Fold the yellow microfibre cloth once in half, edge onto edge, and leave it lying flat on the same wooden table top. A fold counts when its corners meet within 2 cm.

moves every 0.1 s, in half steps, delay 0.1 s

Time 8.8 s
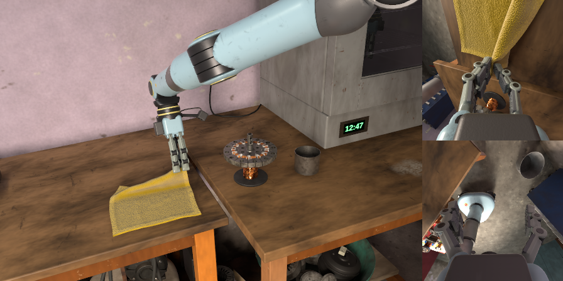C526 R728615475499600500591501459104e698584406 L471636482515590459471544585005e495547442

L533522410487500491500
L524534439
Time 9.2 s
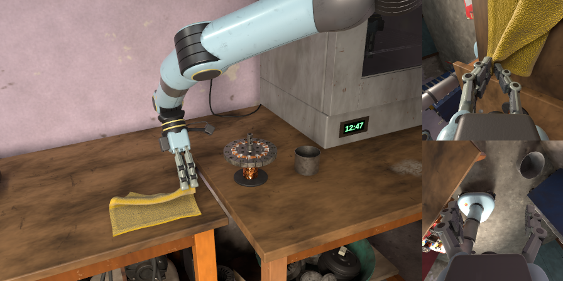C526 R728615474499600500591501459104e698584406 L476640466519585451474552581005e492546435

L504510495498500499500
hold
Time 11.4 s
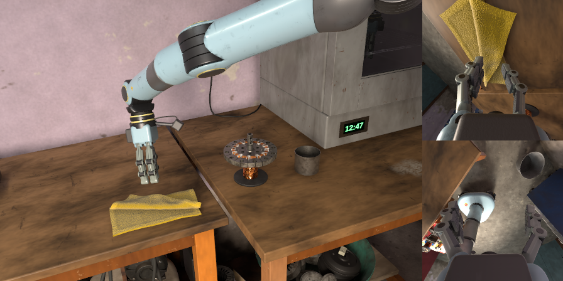C526 R728615474499600500591501459104e698584406 L448636476505596474519525595035e493543440

L445512525541526512500
L454520519535522513500
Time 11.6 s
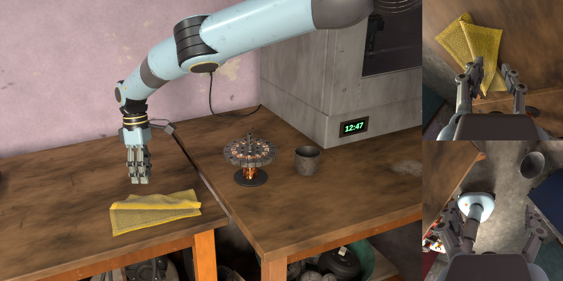C526 R728615474499600500591501459104e698584406 L441637479499599490529510595035e490539438

L468530514527516510500
L483536507520510507500
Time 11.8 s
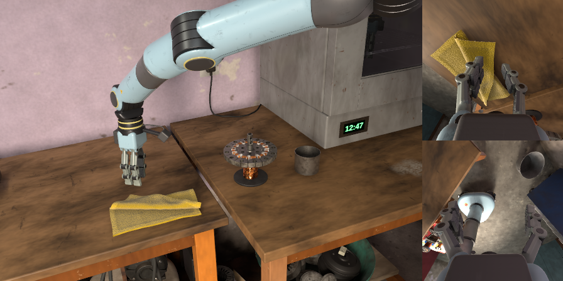C526 R728615474499600500591501459104e698584406 L438640481496600499534503594035e490540436

L492526504
hold
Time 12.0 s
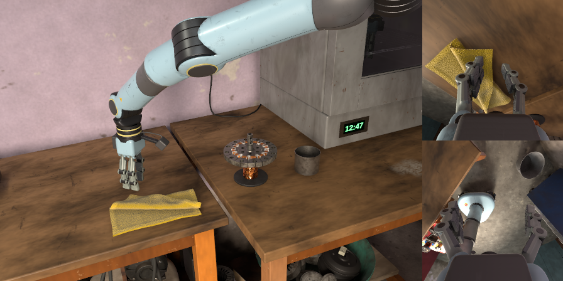C526 R728615474499600500591501459104e698584406 L438643481494600502535501594035e491543435

hold
L501500498
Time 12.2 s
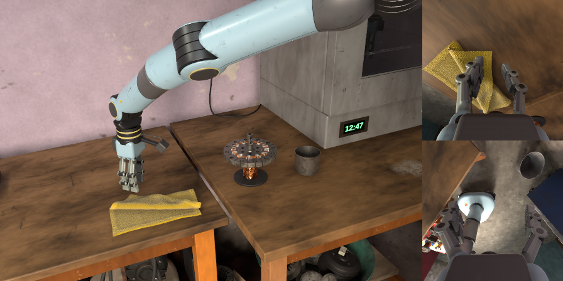C526 R728615475499600500591501459104e698584406 L438643481494600502535501594035e491543435

hold
R500504500 L500504500
R500514500e500516500 L500514500e500514500
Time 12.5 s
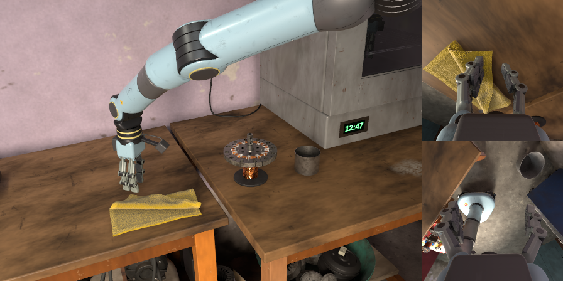C526 R728615475499600500591501459104e698584406 L438643481494600502535501594035e491543435

R501524498e500526500 L501524498e498522499
R501524498e500528500 L500524500e497522498
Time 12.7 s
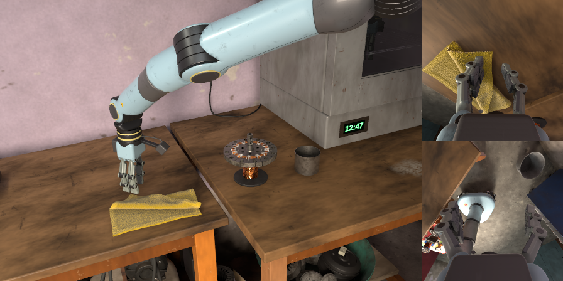C526 R728618474499600500591501459104e698586406 L438646481494600501535501594035e491546435

hold
R500502500 L500502500
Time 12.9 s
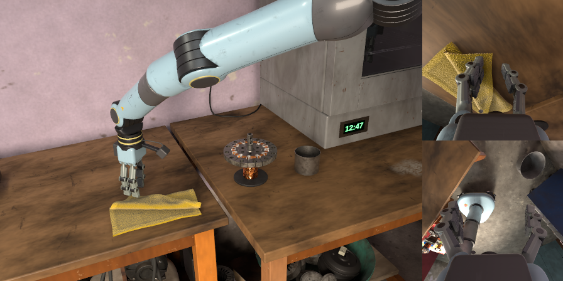C526 R728619474499600500591501459104e698588406 L438647481494600502535501594035e491547435

hold
hold
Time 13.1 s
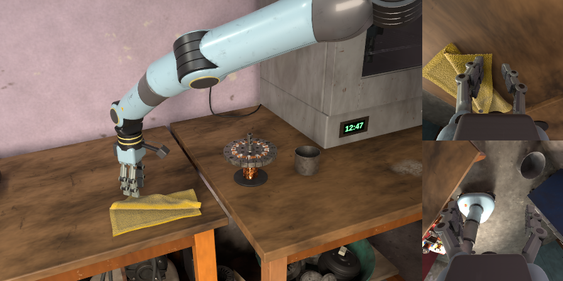C526 R728619475499600500591501459104e698588406 L438647481494600502535501594035e491547435

hold
L496500495
L493502490
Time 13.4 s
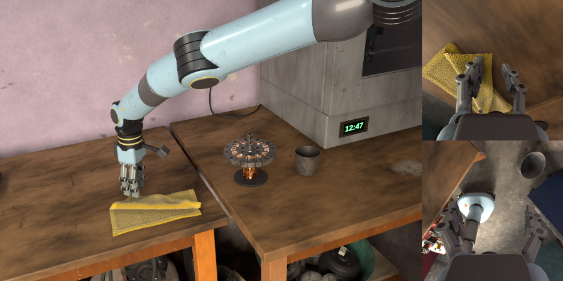C526 R728619475499600500591501459104e698588406 L437647481494600502535501594035e491547435

L491508489498502499500
L496518492
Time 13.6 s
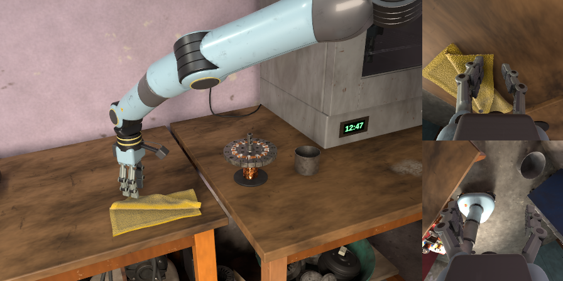C526 R728619474499600500591501459104e698588406 L436648479495600501535501594035e492549435

L500522497
L502520497500500500496
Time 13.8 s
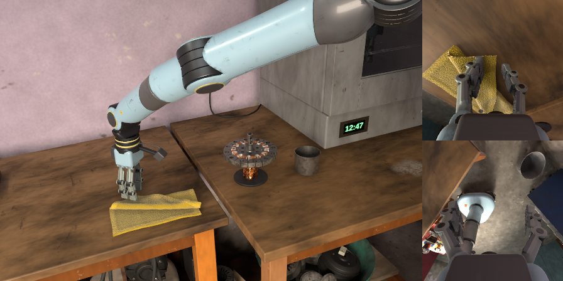C526 R728619475499600500591501459104e698588406 L436650479495600501536501593035e494553437

L500510493
L497508488500500500483
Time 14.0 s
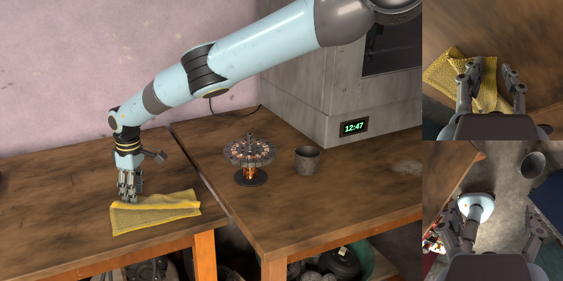C526 R728619474499600500591501459104e698588406 L436650479495600501536501593032e495554438

L495508486
L497506490501500498490
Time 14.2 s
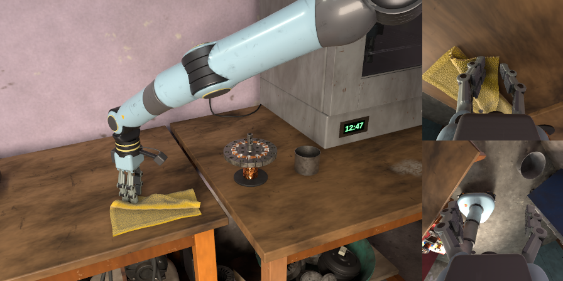C526 R728619474499600500591501459104e698588406 L435650477495600500536502593020e494554437

L499506492503500500491
L499508492502498501492
